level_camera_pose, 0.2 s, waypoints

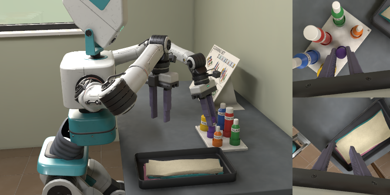R 40 472 1198, 0 100 0, 73 0 -68, 48. L 261 575 1384, 25 95 -19, -62 1 -79, 27. Base. Camera 654, -1 32 95, 100 2 0
R510618549500600500573500432048 L565644596525595481438501421027 B500500500

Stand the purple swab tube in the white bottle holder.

R510618549500600500573500432074 L565644596524595481438500421044
